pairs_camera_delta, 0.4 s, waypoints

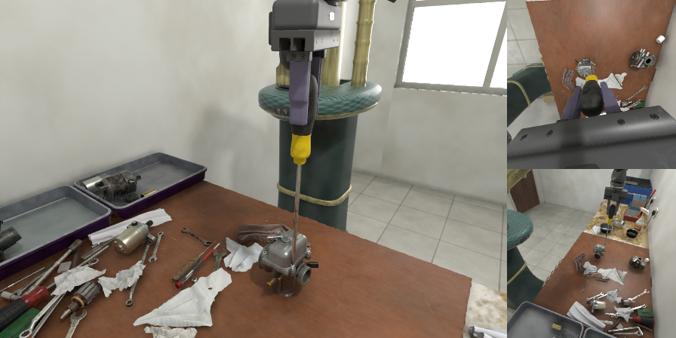R 65 -74 383, 1 91 41, -46 37 -81, 33. Camera 437, -3 -91 -41

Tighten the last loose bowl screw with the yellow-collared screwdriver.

position x=-1 y=+2 z=-2 rotation rx=+0.5 ry=+31.5 rz=+14.7 grip=-10
